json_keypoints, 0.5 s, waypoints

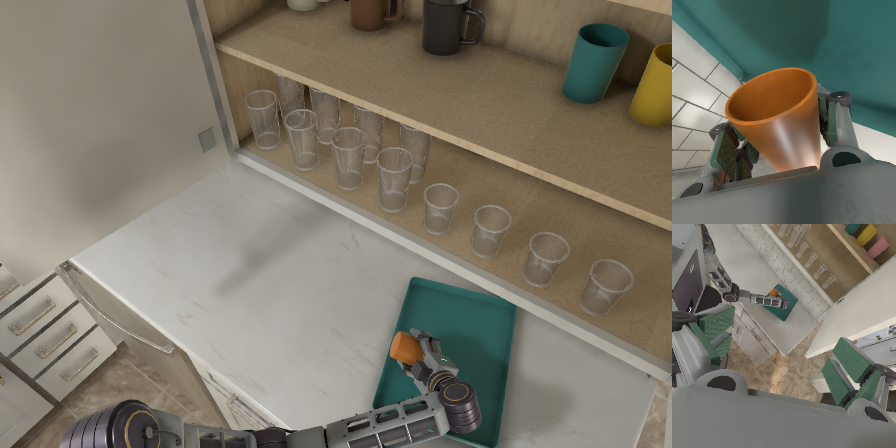R 324 -290 746, 29 79 -55, 95 -19 23, 112. L 579 519 79, -15 84 -52, -49 -52 -70, 68. Camera 363 -28 1212, 6 65 -76, 99 -14 -5
{"right": {"points": [289.6, -384.3, 811.1, 261.3, -277.2, 730.7, 387.2, -302.5, 760.7]}, "left": {"points": [597.1, 417.7, 142.0, 557.7, 495.7, 48.7, 600.4, 541.4, 110.2]}}

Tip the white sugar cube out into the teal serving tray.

{"right": {"points": [289.5, -384.3, 811.1, 261.0, -277.1, 730.8, 386.9, -302.4, 760.6]}, "left": {"points": [627.0, 406.7, 127.6, 567.2, 497.7, 65.6, 616.6, 529.9, 107.0]}}
